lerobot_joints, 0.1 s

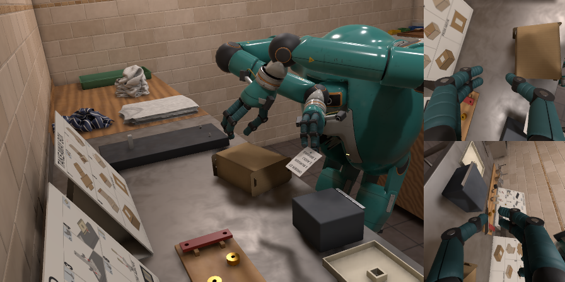R joints 116 20 -95 115 10 -77 118, 454 208 157, 77 57 -27, 30 5 95, 18, tips 0 -20 146, 12 15 147, -12 15 147. L joints 102 62 -62 91 105 -70 47, 579 87 208, 21 -50 -84, -97 2 -25, 39, tips 0 28 145, 12 -28 146, -12 -28 147. Torso joints 439. Base. Camera 1151 813 542, -52 -77 -36, -81 59 -10
{"right_j1.pos": 116.1, "right_j2.pos": 20.3, "right_j3.pos": -95.1, "right_j4.pos": 115.5, "right_j5.pos": 9.9, "right_j6.pos": -77.2, "right_j7.pos": 118.1, "right_grip.pos": 14, "right_thumb_x.pos": 0.0, "right_thumb_y.pos": -19.9, "right_thumb_z.pos": 145.9, "right_index_x.pos": 11.5, "right_index_y.pos": 14.8, "right_index_z.pos": 146.6, "right_middle_x.pos": -11.5, "right_middle_y.pos": 14.9, "right_middle_z.pos": 146.8, "left_j1.pos": 102.1, "left_j2.pos": 62.3, "left_j3.pos": -61.9, "left_j4.pos": 90.7, "left_j5.pos": 105.1, "left_j6.pos": -69.7, "left_j7.pos": 47.0, "left_grip.pos": 31, "left_thumb_x.pos": 0.0, "left_thumb_y.pos": 28.5, "left_thumb_z.pos": 145.0, "left_index_x.pos": 11.5, "left_index_y.pos": -27.8, "left_index_z.pos": 146.4, "left_middle_x.pos": -11.5, "left_middle_y.pos": -27.7, "left_middle_z.pos": 146.5, "t1.pos": 439.5, "forward.pos": 0.0, "left.pos": 0.0, "turn_left.pos": 0.0}

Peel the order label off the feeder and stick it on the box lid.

{"right_j1.pos": 113.6, "right_j2.pos": 33.2, "right_j3.pos": -96.0, "right_j4.pos": 126.2, "right_j5.pos": 6.9, "right_j6.pos": -71.7, "right_j7.pos": 120.1, "right_grip.pos": 13, "right_thumb_x.pos": 0.0, "right_thumb_y.pos": -18.6, "right_thumb_z.pos": 146.0, "right_index_x.pos": 11.5, "right_index_y.pos": 14.6, "right_index_z.pos": 146.5, "right_middle_x.pos": -11.5, "right_middle_y.pos": 15.0, "right_middle_z.pos": 146.8, "left_j1.pos": 102.0, "left_j2.pos": 62.2, "left_j3.pos": -62.0, "left_j4.pos": 90.6, "left_j5.pos": 105.1, "left_j6.pos": -69.6, "left_j7.pos": 47.0, "left_grip.pos": 31, "left_thumb_x.pos": 0.0, "left_thumb_y.pos": 27.9, "left_thumb_z.pos": 144.9, "left_index_x.pos": 11.5, "left_index_y.pos": -28.1, "left_index_z.pos": 146.7, "left_middle_x.pos": -11.5, "left_middle_y.pos": -27.1, "left_middle_z.pos": 146.5, "t1.pos": 440.2, "forward.pos": 0.0, "left.pos": 0.2, "turn_left.pos": 0.0}
